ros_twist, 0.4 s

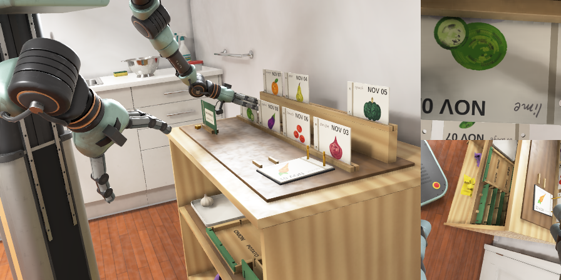R 297 -101 188, -11 71 -70, 35 69 64, 126, tips 0 -75 146, 12 74 147, -12 74 147. L 142 823 88, 63 65 -42, -72 70 0, 126, tips 0 90 136, 12 -88 138, -12 -90 136. Base. Camera 711 -587 390, -46 84 -28, 89 45 -10

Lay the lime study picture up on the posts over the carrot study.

right_twist: {linear: {x: 0.000, y: 0.001, z: 0.000}, angular: {x: 0.00, y: 0.00, z: 0.00}}
right_gripper: {position: 0.126}
right_thumb: {thumb_x: 0.000, thumb_y: 0.000, thumb_z: 0.000}
right_index: {index_x: 0.000, index_y: 0.000, index_z: 0.000}
right_middle: {middle_x: 0.000, middle_y: 0.000, middle_z: 0.000}
left_twist: {linear: {x: -0.008, y: -0.008, z: -0.002}, angular: {x: 0.00, y: 0.00, z: 0.00}}
left_gripper: {position: 0.126}
left_thumb: {thumb_x: 0.000, thumb_y: -0.014, thumb_z: 0.009}
left_index: {index_x: 0.000, index_y: 0.015, index_z: 0.007}
left_middle: {middle_x: 0.000, middle_y: 0.015, middle_z: 0.007}
cmd_vel: {linear: {x: 0.000, y: 0.000}, angular: {z: 0.000}}
